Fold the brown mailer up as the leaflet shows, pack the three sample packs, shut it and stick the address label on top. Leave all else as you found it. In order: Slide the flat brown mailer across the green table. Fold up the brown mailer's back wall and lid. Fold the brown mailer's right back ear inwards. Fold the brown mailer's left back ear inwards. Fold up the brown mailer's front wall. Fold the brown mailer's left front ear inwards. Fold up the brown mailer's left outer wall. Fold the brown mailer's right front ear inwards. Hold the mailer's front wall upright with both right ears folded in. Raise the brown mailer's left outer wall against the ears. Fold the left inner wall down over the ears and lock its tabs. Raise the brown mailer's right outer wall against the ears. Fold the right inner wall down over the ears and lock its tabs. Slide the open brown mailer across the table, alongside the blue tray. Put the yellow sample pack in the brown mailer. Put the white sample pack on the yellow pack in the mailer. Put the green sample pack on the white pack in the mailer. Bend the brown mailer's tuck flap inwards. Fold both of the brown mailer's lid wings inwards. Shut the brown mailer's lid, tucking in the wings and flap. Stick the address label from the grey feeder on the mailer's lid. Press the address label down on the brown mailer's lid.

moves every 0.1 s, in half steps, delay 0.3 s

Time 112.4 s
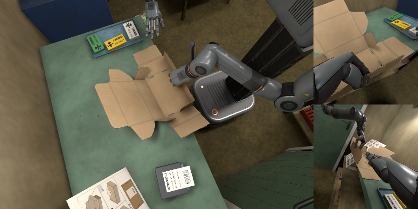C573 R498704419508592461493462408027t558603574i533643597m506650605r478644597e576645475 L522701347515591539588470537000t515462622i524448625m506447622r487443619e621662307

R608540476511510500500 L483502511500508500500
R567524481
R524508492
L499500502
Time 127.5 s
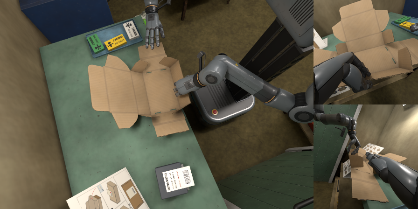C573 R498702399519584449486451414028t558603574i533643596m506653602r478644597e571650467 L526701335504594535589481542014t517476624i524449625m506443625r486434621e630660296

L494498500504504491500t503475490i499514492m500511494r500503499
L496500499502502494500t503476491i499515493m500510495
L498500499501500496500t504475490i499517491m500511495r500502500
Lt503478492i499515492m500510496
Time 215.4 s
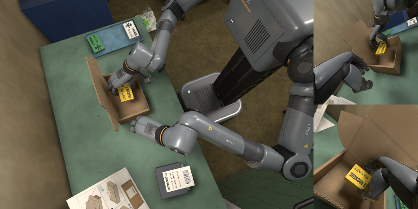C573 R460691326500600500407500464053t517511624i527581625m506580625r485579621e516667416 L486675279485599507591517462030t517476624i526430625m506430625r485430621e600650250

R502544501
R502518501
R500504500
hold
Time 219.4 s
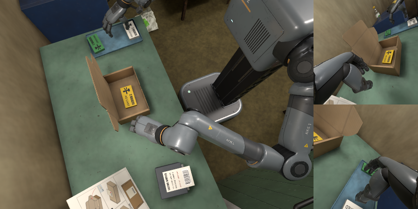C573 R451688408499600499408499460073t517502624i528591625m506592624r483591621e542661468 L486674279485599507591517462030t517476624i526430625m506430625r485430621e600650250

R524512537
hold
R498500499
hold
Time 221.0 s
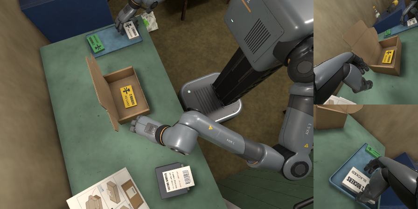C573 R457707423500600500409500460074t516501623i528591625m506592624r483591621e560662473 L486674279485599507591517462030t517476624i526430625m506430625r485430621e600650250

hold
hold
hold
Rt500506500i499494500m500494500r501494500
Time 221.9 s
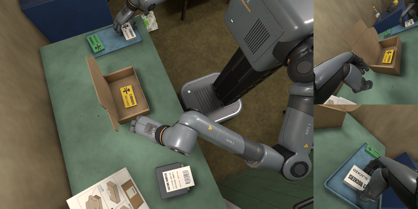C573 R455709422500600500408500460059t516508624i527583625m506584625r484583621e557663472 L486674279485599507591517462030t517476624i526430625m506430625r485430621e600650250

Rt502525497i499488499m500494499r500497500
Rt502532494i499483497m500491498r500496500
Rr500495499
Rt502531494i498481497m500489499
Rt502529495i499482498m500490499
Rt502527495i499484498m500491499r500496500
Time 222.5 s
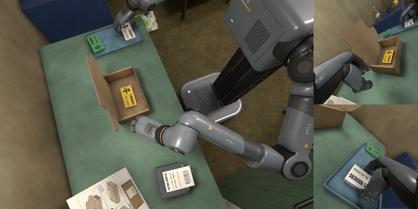C573 R455709422500600500408500460053t517512623i527580624m506581624r484581621e557663472 L486674279485599507591517462030t517476624i526430625m506430625r485430621e600650250

Rt502524496i499486498m500493498
R500484500t502520498i499488499m500494499r500497500
R500458500t501518498i499489499
R490438481t501517498i499490499m500495499
R474438447
R458442415t501518498
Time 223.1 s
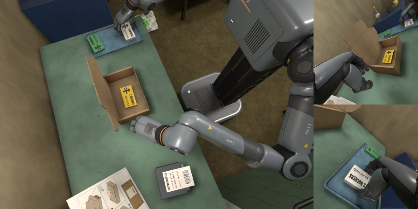C573 R455707422500600500408500460053t517511624i527580625m506581624r484581621e557663472 L486675279485599507591517462030t517476624i526430625m506430625r485430621e600650250

R449446400t501519497
R449446396500502500500t501520497i499489498m500494499
R449444396
R463452393t501521497i499488498
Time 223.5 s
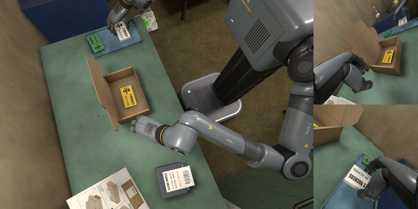C573 R448694409500600500408500460053t517511624i527580625m506581624r484581621e547662469 L486674279485599507591517462030t517476624i526430625m506430625r485430621e600650250

R488464390
R516480388499502502500
R541490385
R554496384
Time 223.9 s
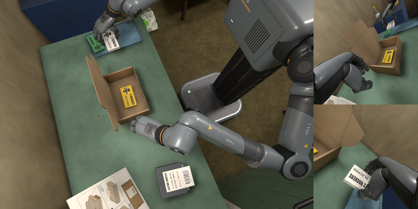C573 R439684387501600500408501461053t516511623i527580625m506581624r484581621e527662456 L486675279485599507591516462030t517476624i526430625m506430625r485430621e600650250

R556498385
R552504383498502499500
R547510381
R539514378
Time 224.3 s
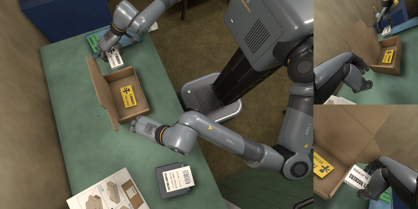C573 R448681362500600500407500462053t516511623i527580625m506581624r484581621e521665443 L486674279485599507591517462030t517476624i526430625m506430625r485430621e600650250

R536516376
R527514405
R514508454
hold
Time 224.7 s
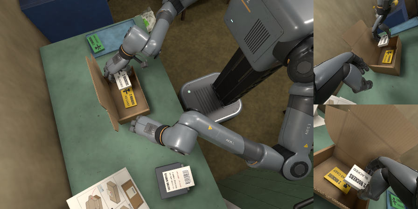C573 R457684336500600500407500463053t516511623i527580625m506581624r484581621e517667425 L486675279485599507591516462030t517476624i526430625m506430625r485430621e600650250

R500498504
hold
R501518496
R504550489500502500500e508506501
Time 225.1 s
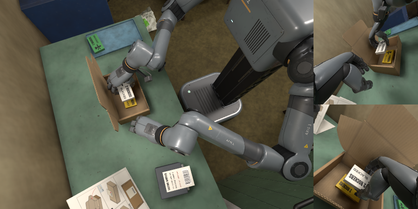C573 R460685327500600500407500463053t516511623i527580625m506581624r484581621e516667416 L486675279485599507591517462030t517476624i526430625m506430625r485430621e600650250

R504574489
R501580496t502522497
R500570500
R502552501
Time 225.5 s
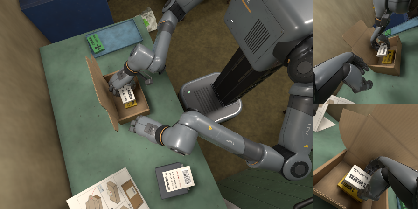C573 R461692325500600500407500464053t516511623i527580625m506581624r484581621e517668416 L486674279485599507591517462030t517476624i526430625m506430625r485430621e600650250

R501528498
hold
R502508501
hold
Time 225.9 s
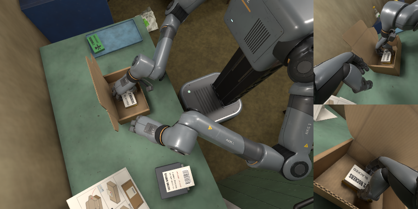C573 R460705325500600499407500464053t516511623i527580624m506580624r484581621e521671416 L486675279485599507591517462030t517476624i526430625m506430625r485430621e600650250

hold
R498500499500500500500
hold
hold
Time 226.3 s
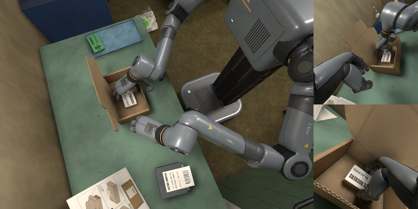C573 R461705325500600499407499464053t516511623i527580624m506580624r484581621e521671416 L486674279485599507591517462030t517476624i526430625m506430625r485430621e600650250

hold
hold
R500500500
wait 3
Rt502517498i500491499m500495499r500498500
R500504500t501507500i500496500m500498500r500499500
R502508501t500499500i500501500m500501500r500501500
Rt500499500
R502508501501500498500t500499500i500502500m500502500r500502500
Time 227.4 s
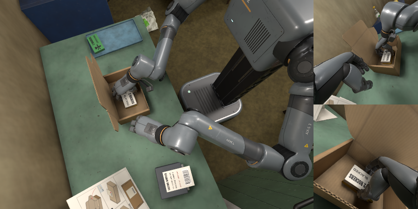C573 R460705325500600499407499464053t516511623i527580625m506580624r484581621e521671416 L486674279485599507591517462030t517476624i526430625m506430625r485430621e600650250

Rt500498500i500502500m500502500r500503500
Rt500495500i501506500m500505500r500505500
Rt500493500i501509500m500509500r499508500
hold
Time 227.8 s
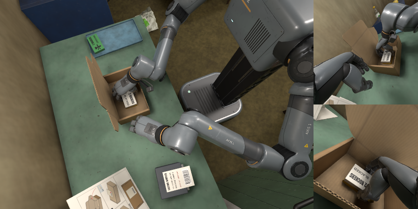C573 R461706325500600499407500464057t516509623i527582625m506583624r484583621e521671416 L486675279485599507591517462030t517476624i526430625m506430625r485430621e600650250

Rt501497500
Rm500501500
R500498500r500501500
R500494500
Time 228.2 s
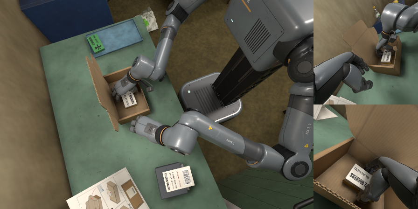C573 R461706325500600499407500464072t516502623i528591625m506591624r484590621e521671416 L486674279485599507591517462030t517476624i526430625m506430625r485430621e600650250

R499474502
R499448502
R500414500
R500390506
R488412547
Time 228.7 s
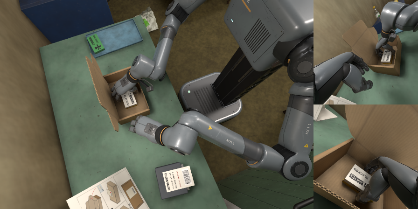C573 R461704325500600499407500464073t517501623i528591625m506591624r483591621e521671416 L486675279485599507591517462030t517476624i526430625m506430625r485430621e600650250

R475454596502498501500e496492569
R467480622502496501500e506496593
R463486627501496498500e513494591
R456492622501494498500e518490585
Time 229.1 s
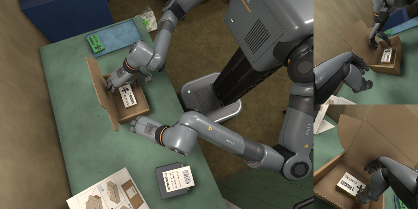C573 R460685329500600499407500464074t517501623i528591625m506591624r483592621e517668417 L486675279485599507591517462030t517476624i526430625m506430625r485430621e600650250

R450496616500494500500e519484578
R446498614500494500500
R444500615500494500500
R440506614500494500500
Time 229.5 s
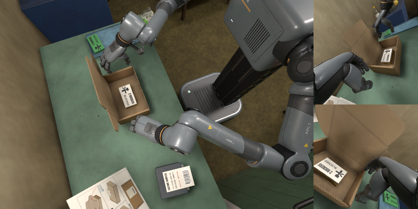C573 R452682355500600500408500460074t517501623i528591625m506591624r483592621e520666437 L485674280485599507591517462030t517476624i526430625m506430625r485430621e600650250

R436512608502494501500
R426526595502492501500
R416542583500492500500
R410550576500494500500
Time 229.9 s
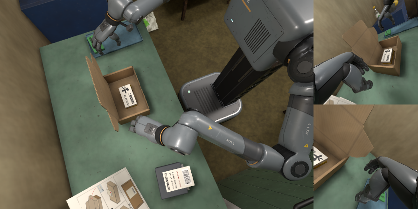C573 R439682379500600499410500456074t517501623i528591625m506591624r483592621e523662450 L486674279485599507591517462030t517476624i526430625m506430625r485430621e600650250

R411548573500494500500
R442532548
hold
R500500500501500503500
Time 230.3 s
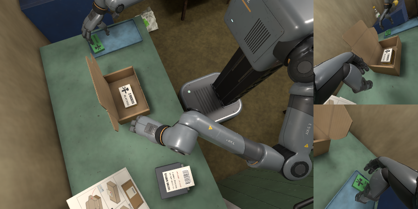C573 R422690398501600500413500451074t517501623i528591625m506591624r483592621e520657452 L486674279485599507591517462030t517476624i526430625m506430625r485430621e600650250

hold
R499504497
R490534494
R480566490500502500500 L500500500
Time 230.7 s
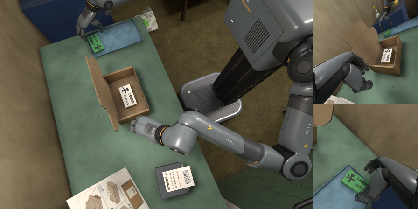C573 R414694405500600500414500449074t517501623i528591625m506591624r483592621e517656450 L486675279485599507591517462030t517476624i526430625m506430625r485430621e600650250

R486566492
R494546498
R506524502
R512510507
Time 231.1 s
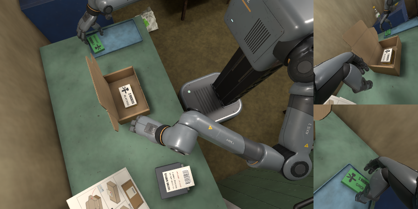C573 R412701404500600500414500450074t517501623i528591625m506591624r483592621e517657447 L486674279485599507591517462030t517476624i526430625m506430625r485430621e600650250

R519502512
R526504517
R521508513i500499500
R512514507
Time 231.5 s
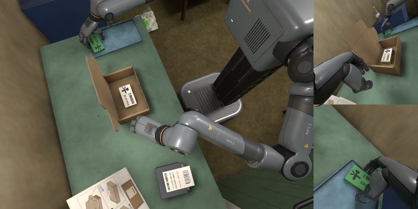C573 R413707404500600500414500450074t517501623i528592625m506592624r483592621e518659446 L486674279485599507591517462030t517476624i526430625m506430625r485430621e600650250

hold
Ri500498501m500497501
Ri500497501
hold
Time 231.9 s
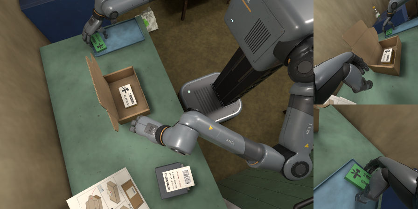C573 R416708406499600499414498450075t517501623i528593624m506593624r483592621e521660450 L486674279485599507591517462030t517476624i526430625m506430625r485430621e600650250

Ri500497500m500496501
R502504501
R501496498501498496500i500497500
R503494499i500497500
R506496500
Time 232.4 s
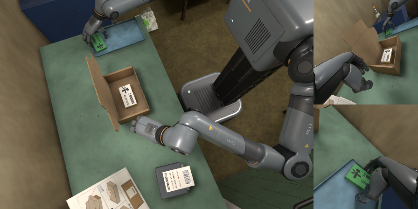C573 R416708406498600499414498450075t517501623i528592625m506593624r483592621e521660450 L486674279485599507591517462030t517476624i526430625m506430625r485430621e600650250

R512498507i500501500
R521500513
R519506512
R510514506m500499499
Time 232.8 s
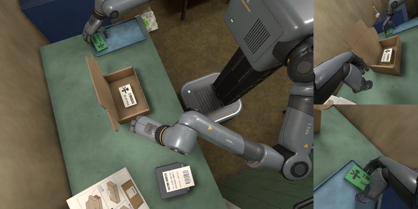C573 R417707406499600500414499449072t517501623i527589625m506590625r483592621e521660450 L486675279485599507591517462030t517476624i526430625m506430625r485430621e600650250

R504512501
hold
R502510501m500499500
hold
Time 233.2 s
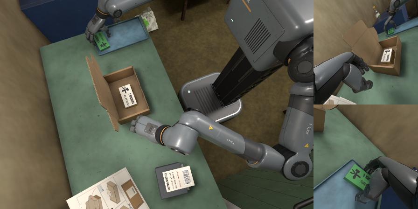C573 R420707408499600499414499449073t517501623i528591625m506591624r483592621e524661453 L486674279485599507591517462030t517476624i526430625m506430625r485430621e600650250

Rt500499500i500503500m500501501r500502500
R499510497t500493500i501508500m500508501r499508500
R493510495t500490500i501513499m500513501r499511500
R490510492501502496500i501512498m500513500r499508500
R490502492i501505499m500506499
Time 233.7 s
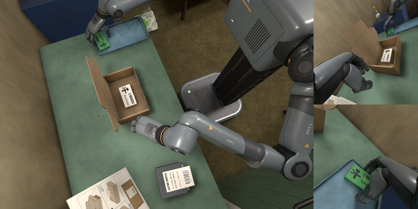C573 R420708408498600499414498449075t517501623i528592625m506592624r483593621e525661453 L486674279485599507591517462030t517476624i526430625m506430625r485430621e600650250

R491498494i500499501m500500499
R491496494m500498500
R491498494
R491502494
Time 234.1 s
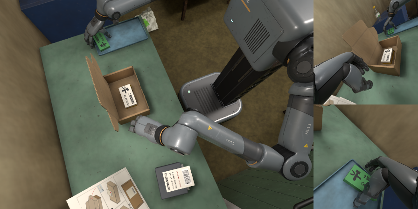C573 R418709406500600500413500450096t517491623i529605624m506605624r482602621e523661451 L485675279485599507591517462030t517476624i526430625m506430625r485430621e600650250

R495500496496500505500
R499498497494500509500
R504498501494500510500
R504498501494500510500
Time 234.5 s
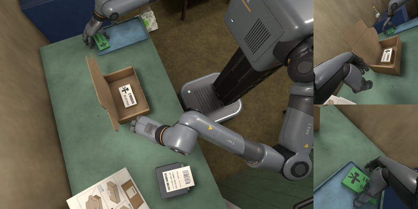C573 R416709405500600500413500450095t517491623i529603625m506603624r482602621e521660449 L486674279485599507591517462030t517476624i526430625m506430625r485430621e600650250

R502500501497500507500
hold
hold
hold
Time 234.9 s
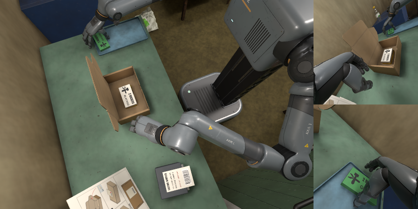C573 R417708405492600495414491450095t517491623i529603625m506603624r482602621e524662451 L486674279485599507591517462030t517476624i526430625m506430625r485430621e600650250

R512498507499502502500
R523496513
R531496519497500503500
R532500517
R519506512499500502500
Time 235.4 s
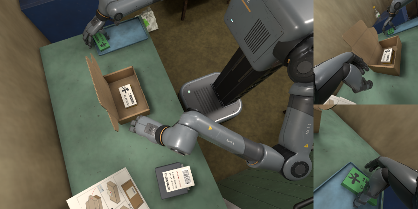C573 R417708405491600495414490451095t517491623i529603625m506603624r482602621e526663452 L486675279485599507591517462030t517476624i526430625m506430625r485430621e600650250

R505508504
hold
hold
hold
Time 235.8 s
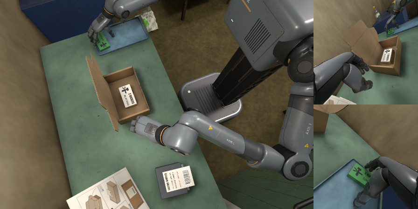C573 R423708409489599494414488451095t517491623i529603625m506603624r482602621e532664457 L486674279485599507591517462030t517476624i526430625m506430625r485430621e600650250

Rt500504500i500497500m500497500r500498500
Rt500510500i499491500m500491500r501492500
Rt500514501i499488500m500488500r501489500
Rt500514501i500502500m500488500r501489500
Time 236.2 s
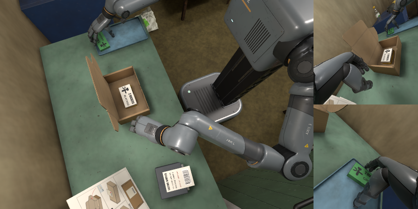C573 R423709409489599494414488451095t517491623i529602625m506603624r482602621e532664457 L486674279485599507591517462030t517476624i526430625m506430625r485430621e600650250

Rt500511501i500497500m500498500
Rt501521500i499489500m500496500r500496500
Rt502532498i498479500m500494500
Rt502533496i499481499m500490499
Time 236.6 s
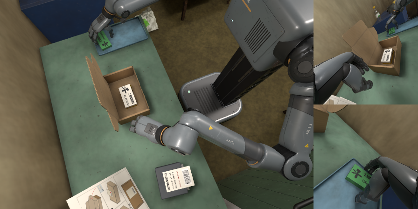C573 R423708409490599494414488451076t516501623i528596625m506590624r484590621e532664457 L486674279485599507591517462030t517476624i526430625m506430625r485430621e600650250

Rt500491500i500502499m500499500
Rt501488499
Rt501486499i500502499
R502508501t501489499i500501500
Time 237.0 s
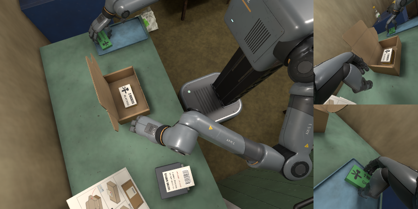C573 R423708409490599494414488451053t516516624i527585625m506587624r484588621e532664457 L486674279485599507591517462030t517476624i526430625m506430625r485430621e600650250

Rt500491500
hold
R502510501t500495500
Rt500497500
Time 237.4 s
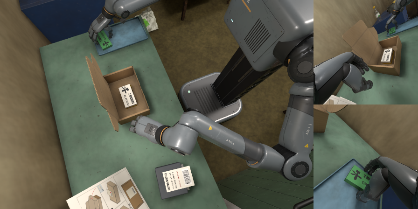C573 R423708409489599494414488451065t517506623i527587624m506587624r484588621e532664457 L486674279485599507591517462030t517476624i526430625m506430625r485430621e600650250

Rt500498500
hold
Rt500499500
hold
R501510503502498494500t499500500
R501508503506498490500t500501500
R499506502508498486500
R499504502508498486500
Rt500501500
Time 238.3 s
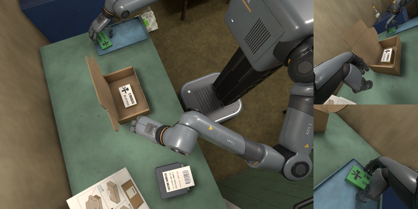C573 R423708409491599495414490450066t517504623i527587625m506587624r484588621e531664457 L486674279485599507591517462030t517476624i526430625m506430625r485430621e600650250

hold
R502498501
hold
hold
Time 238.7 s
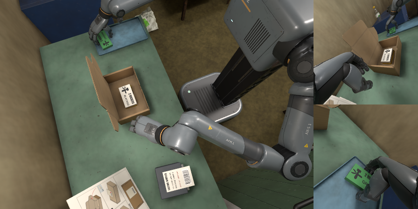C573 R423709409500600500414500449066t517505623i527587625m506587624r484588621e527662455 L486675279485599507591517462030t517476624i526430625m506430625r485430621e600650250

Rt500504500i500497500m500497500r500498500
Rt500506500i499495500m500495500r500495500
R500500500i499495500m500495500
Rt500505500i499495500m500495500r500495500
Rt500501500i500499500m500499500r501494500
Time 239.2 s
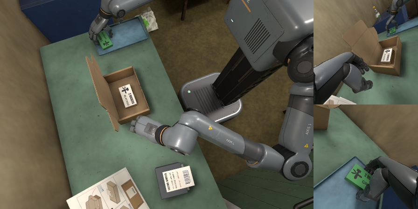C573 R423709409500600500414500449064t517506623i527587625m506586624r484587621e527662455 L486674279485599507591517462030t517476624i526430625m506430625r485430621e600650250

Rt500512500i500494500m500497500
Rt501525497i499488499m500495499r500497499
Rt502534493i499483498m500492498r500496499
Rt502532493m500492498
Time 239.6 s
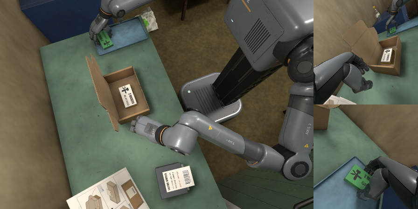C573 R423709409500600500414499449056t517510623i527582625m506582625r484581621e527662455 L486674279485599507591517462030t517476624i526430625m506430625r485430621e600650250

Rt503532493i499482497m500490498
Rt502529494
Rt502527495i499484498m500491499r500496500
Rt502523496i499486499m500492499
R498500499t502519497i499489499m500494499r500497500
R491498496t501518498i499490499
R481498493t501517498
R472498489t501518498
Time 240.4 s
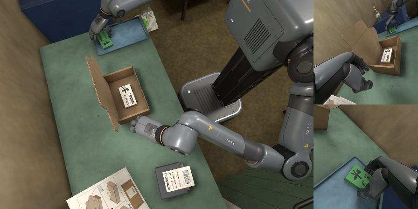C573 R423709409500600500414500449053t517513624i527581625m506582625r484581621e527662455 L486674279485599507591517462030t517476624i526430625m506430625r485430621e600650250

R469498486t501520497i499489499
R467498485t502522497
R468498488i499488499m500494499
R483490495t502523497
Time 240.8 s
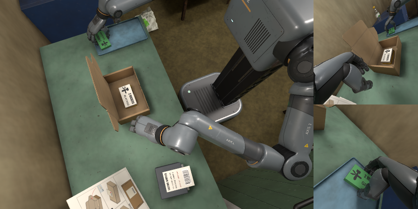C573 R420709408500600500414500449053t517512624i527581625m506581624r484581621e524661453 L486674279485599507591517462030t517476624i526430625m506430625r485430621e600650250

R498482499t502523496
R506484502
R504492501
hold
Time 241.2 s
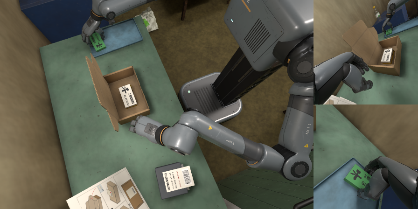C573 R414708405500600500414500449053t517512624i527581625m506581624r484581621e519659448 L486675279485599507591517462030t517476624i526430625m506430625r485430621e600650250

hold
R504470495
R514442486500502500500t501521497
R543428463500504500500
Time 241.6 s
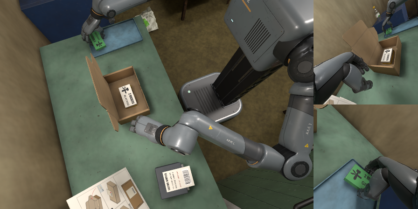C573 R414706406500600500414499449053t517512624i527581625m506581625r484581621e519659449 L486674279485599507591517462030t517476624i526430625m506430625r485430621e600650250

R570432437501506498500
R581432426501506498500
R580436422500506500500
R575450413500506500500
